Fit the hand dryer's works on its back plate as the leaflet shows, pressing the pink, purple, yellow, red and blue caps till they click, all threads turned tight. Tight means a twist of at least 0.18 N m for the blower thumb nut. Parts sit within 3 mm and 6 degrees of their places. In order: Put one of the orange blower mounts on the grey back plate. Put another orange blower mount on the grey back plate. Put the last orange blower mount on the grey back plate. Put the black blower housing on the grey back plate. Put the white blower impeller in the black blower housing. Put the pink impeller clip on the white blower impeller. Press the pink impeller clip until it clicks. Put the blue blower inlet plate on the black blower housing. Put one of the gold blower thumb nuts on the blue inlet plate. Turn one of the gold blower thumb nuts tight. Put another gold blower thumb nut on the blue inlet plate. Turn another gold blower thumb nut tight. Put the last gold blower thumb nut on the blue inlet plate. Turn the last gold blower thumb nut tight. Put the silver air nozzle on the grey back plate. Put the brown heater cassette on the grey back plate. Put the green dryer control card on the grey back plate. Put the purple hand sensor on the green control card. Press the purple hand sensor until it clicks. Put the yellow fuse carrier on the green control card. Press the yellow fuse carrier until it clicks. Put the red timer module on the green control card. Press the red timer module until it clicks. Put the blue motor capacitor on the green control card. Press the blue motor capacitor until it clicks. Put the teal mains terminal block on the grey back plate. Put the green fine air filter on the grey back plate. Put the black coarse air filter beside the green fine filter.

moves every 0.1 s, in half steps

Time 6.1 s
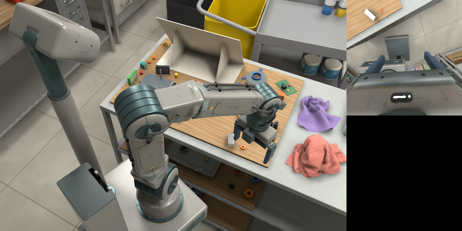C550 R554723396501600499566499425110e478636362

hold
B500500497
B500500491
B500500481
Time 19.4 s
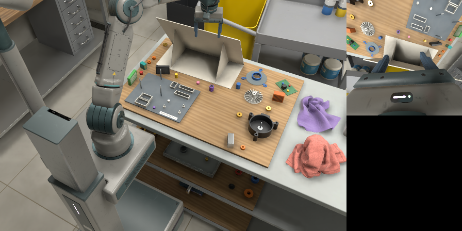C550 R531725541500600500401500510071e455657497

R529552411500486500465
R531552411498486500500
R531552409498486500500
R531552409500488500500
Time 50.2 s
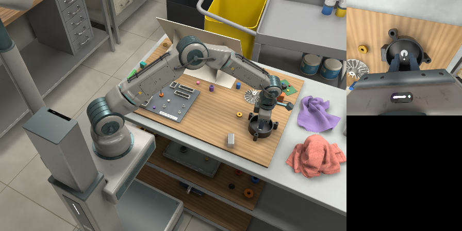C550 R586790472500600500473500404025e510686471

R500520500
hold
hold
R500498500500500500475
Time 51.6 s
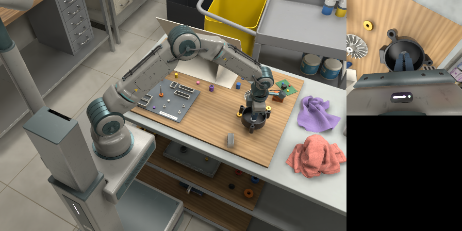C550 R575780478500600500501500400006e503676472

R409480551500432500500
R407486551500430502500
R407486551498430502500
R407486551500430500500
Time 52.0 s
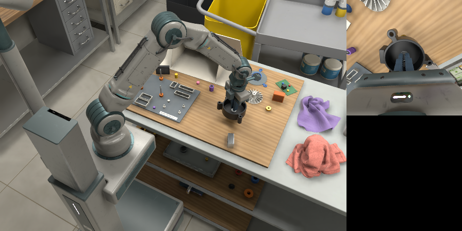C550 R555778489500600500552500414006e491663473

R408486553500430500500
R409484551500432502500
R409486551500432502500
R409486551500430500500
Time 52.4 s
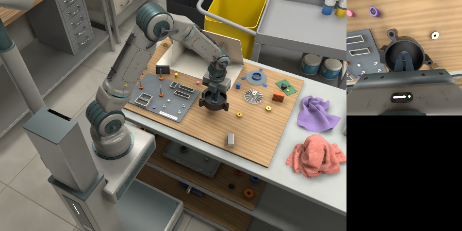C550 R538775499500600500585500447006e480655472

R407486551500430500500
R407486551500432502500
R409486551500432502500
R410486553500430500500
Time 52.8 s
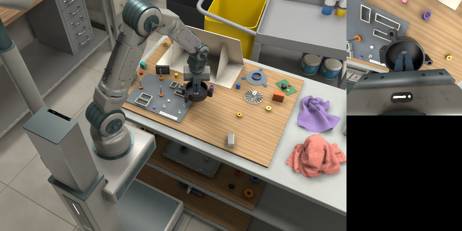C550 R515772511500600500600500504006e471649471

R408486553500430500500
R408486553500432500500
R409488551500432502500
R409486551500430502500
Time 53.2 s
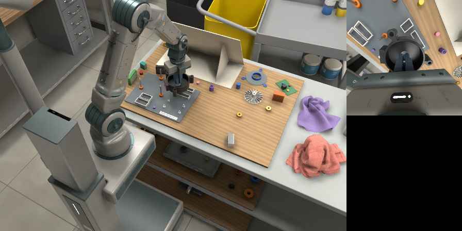C550 R494769523500600500584500554006e463646471

R409486551500430502500
R409486551500430500500
R409488551500432500500
R419488546500440500500
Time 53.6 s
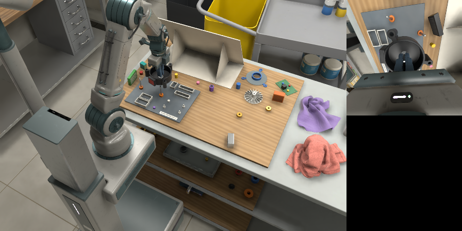C550 R474766534501600500545500589006e458645474

R435494538500450502500
R461510521500470502500
R486522506
R498518500
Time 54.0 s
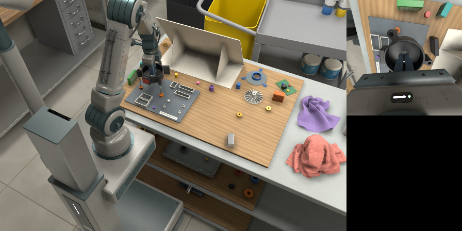C550 R467769538500600500528500596006e458646477

R502504500502500500500
R500498500
R500498500500500500500
R500500500
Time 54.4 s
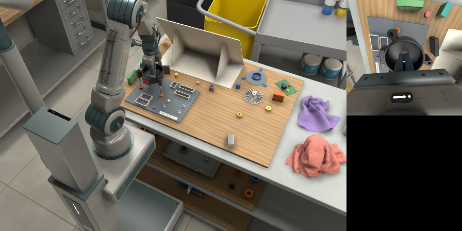C550 R467769538500600500528500596006e458647478

R500506500
R500514500
R502520500
R502524500
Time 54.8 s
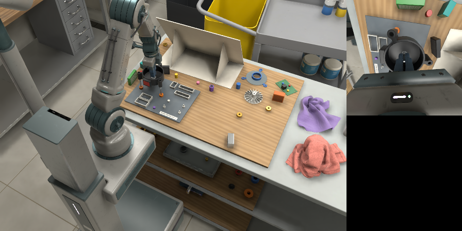C550 R468773538500600500528500596006e459648480

R500534500
R500544500
R500544500
R500538500
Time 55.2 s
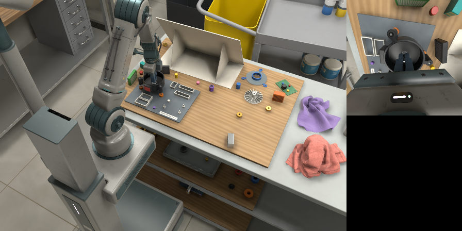C550 R467782538500600500528500596006e461652485

R500528500
R500520500
hold
hold
hold
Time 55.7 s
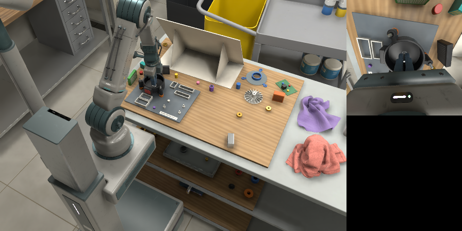C550 R467786538500600500528500596006e462654488

R500500500500500500510
R500500500500500500508
hold
hold
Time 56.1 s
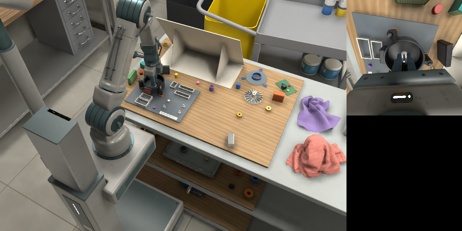C550 R467786538500600500528500596014e462654488

R500496498
R500476498
R504450500e485476470
R520432497e487470456
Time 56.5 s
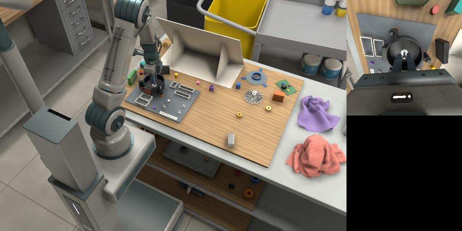C550 R468780538500600500528500596014e461651485

R542430493e497474450
R574456488
R596488485
R604504483
